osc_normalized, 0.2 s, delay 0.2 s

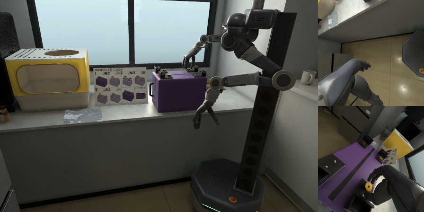R 480 -234 970, 0 1 -100, 65 76 1, 29, tips 15 25 124, 24 69 125, 7 69 125, -10 40 65, -21 39 58. L 128 305 812, -44 26 -86, -90 -4 44, 96, tips 15 12 123, 21 -106 124, 4 -106 125, -13 -107 122, -28 -104 102. Base. Camera -150 1357 1392, 44 -80 -41, -87 -50 3

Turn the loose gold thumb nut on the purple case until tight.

[0.000, -0.005, -0.015, -0.001, 0.003, 0.558, 0.40, 0.000, 0.000, 0.000, 0.000, 0.000, 0.000, 0.000, 0.000, 0.000, 0.000, 0.000, 0.000, 0.000, 0.000, 0.000, 0.000, 0.000, 0.000, 0.000, 0.000, 0.000, -1.00, 0.000, 0.000, 0.000, 0.000, 0.000, 0.000, 0.000, 0.000, 0.000, 0.000, 0.000, 0.000, 0.000, 0.000, 0.000, 0.000, 0.000, 0.000]
